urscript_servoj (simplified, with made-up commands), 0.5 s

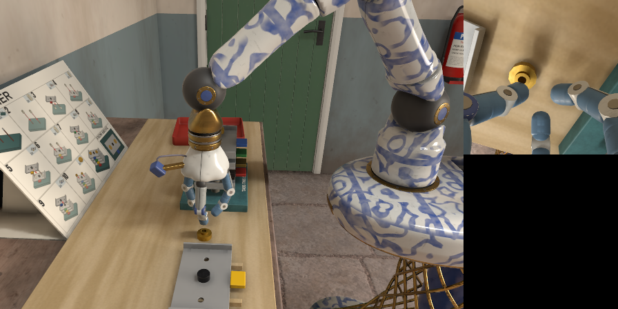R joints -31 33 -14 100 11 48 107, 507 165 57, 0 0 -100, -10 -100 0, 23, tips 0 -21 146, 16 10 146, -16 9 146. Torso joints 526. Base. Camera 440 758 487, 3 -89 -45, -100 -4 2
servoj([-0.5420, 0.5824, -0.2519, 1.7434, 0.1894, 0.8375, 1.8724])
rq_move(214)
set_thumb([0.000, -0.021, 0.146])
set_index([0.016, 0.010, 0.146])
set_middle([-0.016, 0.009, 0.146])
set_torso([0.526])
set_base([0.000, 0.000, 0.0000])

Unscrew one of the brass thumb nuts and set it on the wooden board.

servoj([-0.6224, 0.6472, -0.3422, 1.7014, 0.2690, 0.8366, 2.2303])
rq_move(159)
set_thumb([0.000, -0.034, 0.147])
set_index([0.029, 0.017, 0.147])
set_middle([-0.030, 0.017, 0.147])
set_base([0.000, 0.000, 0.0002])
